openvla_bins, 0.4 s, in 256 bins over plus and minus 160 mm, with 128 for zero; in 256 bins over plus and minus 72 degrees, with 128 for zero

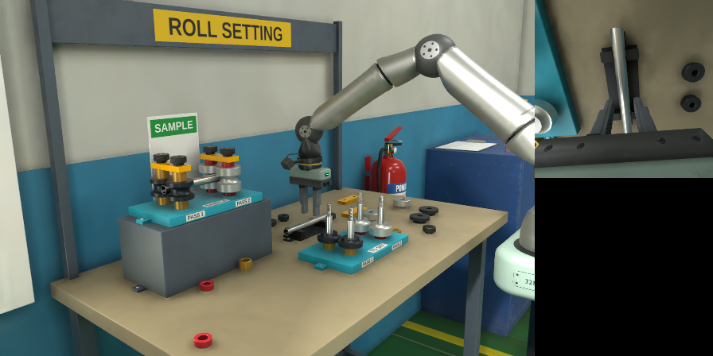R 120 90 1329, 3 98 20, -74 -11 67, 30. Base. Camera 1272, -3 -98 -20

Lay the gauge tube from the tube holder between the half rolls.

128 130 129 128 127 128 69 128 128 128
